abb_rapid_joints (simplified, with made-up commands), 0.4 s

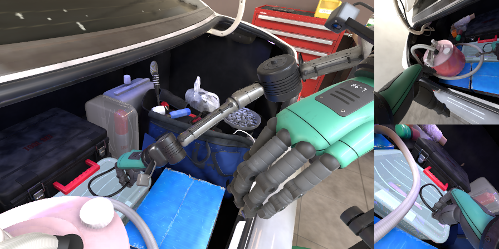R joints 62 38 -77 49 21 -44 83, 651 -423 617, 9 -11 -99, 77 -62 13, 0, tips 14 40 125, 19 55 127, 4 52 126, -13 49 123, -28 49 110. L joints 73 4 -56 104 25 -113 64, 491 -71 968, 0 0 -100, -100 0 0, 96, tips 15 12 123, 21 -106 124, 4 -106 125, -13 -107 122, -28 -104 102. Torso joints 196. Camera 677 70 1165, -31 -77 -55, -95 31 10
T_ROB_R: MoveAbsJ [61.6,38.1,-76.7,49.2,21.1,-44.1,83.5], v10, fine, tool0;
T_ROB_R: g_MoveTo 0.0;
T_ROB_R: Set_thumb [13.9,40.1,124.9];
T_ROB_R: Set_index [19.5,55.2,126.5];
T_ROB_R: Set_middle [3.7,51.5,126.2];
T_ROB_R: Set_ring [-12.9,48.7,122.6];
T_ROB_R: Set_little [-27.7,49.4,109.5];
T_ROB_L: MoveAbsJ [73.0,4.1,-56.3,103.9,25.3,-113.2,63.6], v10, fine, tool0;
T_ROB_L: g_MoveTo 96.0;
T_ROB_L: Set_thumb [15.1,12.0,123.1];
T_ROB_L: Set_index [21.1,-105.7,124.2];
T_ROB_L: Set_middle [4.0,-106.2,125.3];
T_ROB_L: Set_ring [-12.5,-106.9,121.6];
T_ROB_L: Set_little [-28.1,-104.4,102.2];
Set_torso [196.1];

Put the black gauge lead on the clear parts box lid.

T_ROB_R: MoveAbsJ [61.7,38.9,-76.5,50.7,21.1,-45.0,83.4], v20, fine, tool0;
T_ROB_R: g_MoveTo 96.0;
T_ROB_R: Set_thumb [15.7,-20.6,119.5];
T_ROB_R: Set_index [21.2,106.8,123.9];
T_ROB_R: Set_middle [3.9,106.0,125.3];
T_ROB_R: Set_ring [-13.1,104.8,122.5];
T_ROB_R: Set_little [-28.7,102.6,103.2];
T_ROB_L: MoveAbsJ [73.1,4.1,-56.3,103.7,25.3,-113.1,63.6], v10, fine, tool0;
